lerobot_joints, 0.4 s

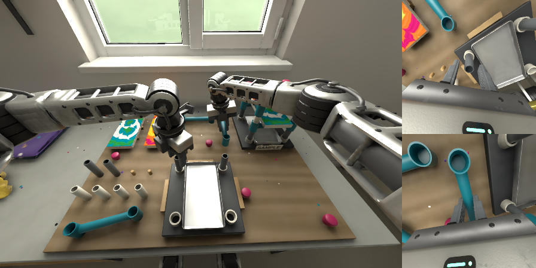R joints 84 11 -96 54 -99 90 -134, 563 -122 56, -1 -21 -98, -4 -98 21, 20. L joints 84 29 -87 113 -95 92 -141, 368 63 113, 0 0 -100, -71 -70 0, 44. Torso joints 367. Base. Head -2 45. Camera 121 -3 463, 71 -3 -71, -4 -100 0
{"right_j1.pos": 83.8, "right_j2.pos": 10.8, "right_j3.pos": -95.8, "right_j4.pos": 53.8, "right_j5.pos": -99.3, "right_j6.pos": 89.5, "right_j7.pos": -133.5, "right_grip.pos": 18, "left_j1.pos": 83.8, "left_j2.pos": 28.6, "left_j3.pos": -86.9, "left_j4.pos": 112.9, "left_j5.pos": -94.7, "left_j6.pos": 92.2, "left_j7.pos": -141.5, "left_grip.pos": 40, "t1.pos": 367.1, "forward.pos": 0.0, "left.pos": 0.0, "turn_left.pos": 0.0, "pan.pos": -2.1, "tilt.pos": 44.9}

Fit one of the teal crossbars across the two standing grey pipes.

{"right_j1.pos": 87.3, "right_j2.pos": 13.7, "right_j3.pos": -92.0, "right_j4.pos": 66.9, "right_j5.pos": -93.9, "right_j6.pos": 98.3, "right_j7.pos": -102.2, "right_grip.pos": 0, "left_j1.pos": 89.4, "left_j2.pos": 34.6, "left_j3.pos": -81.2, "left_j4.pos": 115.7, "left_j5.pos": -86.7, "left_j6.pos": 97.8, "left_j7.pos": -141.8, "left_grip.pos": 40, "t1.pos": 367.0, "forward.pos": -0.1, "left.pos": 0.0, "turn_left.pos": 0.0, "pan.pos": -2.2, "tilt.pos": 44.9}
